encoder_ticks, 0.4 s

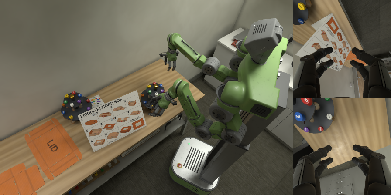R joints 4 -6 96 24 64 -153 108, 525 -225 260, 0 0 -100, 67 -74 0, 52, tips 18 -34 147, 18 34 147, -18 34 147, -18 -34 147. L joints -9 -38 75 105 95 149 56, 438 238 310, 47 31 -83, -55 84 0, 46, tips 19 31 147, 18 -31 146, -18 -31 147, -18 31 146. Torso joints 761. Base. Camera 174 880 1324, 27 -55 -79, -88 -48 4
2088,1983,3142,2325,2777,311,3280,52,18,-34,147,18,34,147,-18,34,147,-18,-34,147,1949,1613,2898,3248,3128,3745,2683,46,19,31,147,18,-31,146,-18,-31,147,-18,31,146,761,0,0,2048

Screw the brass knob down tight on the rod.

done
